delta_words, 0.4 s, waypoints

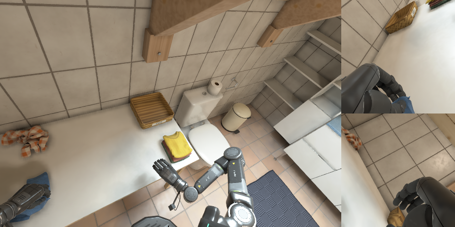R 143 907 342, -38 64 67, -72 -66 23, 34, tips 15 22 125, 21 71 125, 4 72 125, -12 71 121, -28 74 109. L -332 863 159, 6 99 16, -37 17 -91, 0, tips 15 -41 123, 21 -56 125, 4 -56 125, -12 -51 122, -28 -53 110. Base. Camera 994, 18 76 62, 97 -23 0

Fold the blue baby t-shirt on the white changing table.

R left 1 tipnear 2 ccw 2 open 2t500499500i500502500m500501500r500502500l500501500 L right 8 up 58 away 17 tipaway 2 ccw 2 tipright 1 open 1t501493498i499506498m500503499r500500500l500501500 B500500500
